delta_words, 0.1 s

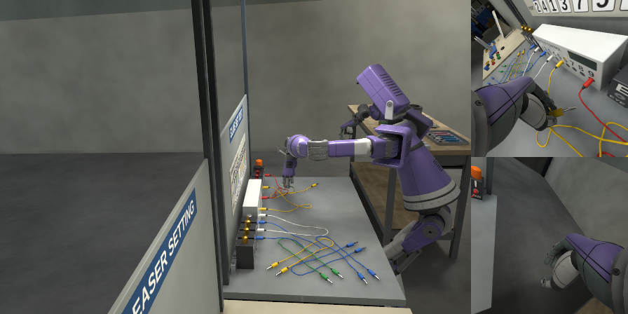R 680 674 2250, 0 100 0, -67 0 74, 26, tips 15 26 124, 24 67 125, 6 67 125, -10 40 66. L 241 775 1794, 7 98 20, 33 -21 92, 8, tips 14 -33 124, 24 -56 126, 7 -57 125, -10 -42 56. Base. Camera 899, -2 32 95, 100 5 0

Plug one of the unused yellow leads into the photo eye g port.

R right 0 open 1t500500500m500500500r500500500 L right 0 tipaway 0 close 8t502484495i498509496m499506497r500500500 B503499497
